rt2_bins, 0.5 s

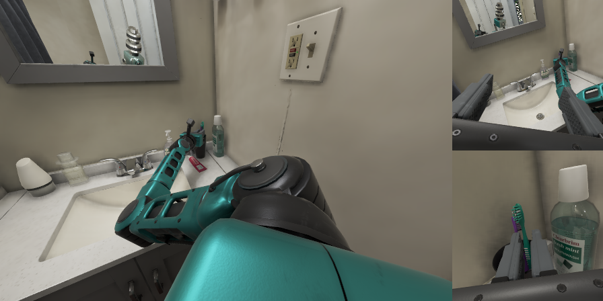R 417 -729 970, 8 -100 -5, -100 -8 0, 15. L 333 10 1209, 41 -91 -7, -84 -35 -41, 94. Camera 69 -87 1244, 28 -84 -46, -95 -31 0

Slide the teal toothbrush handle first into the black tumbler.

0 130 193 170 190 132 130 48 128 128 128 128 128 128 0
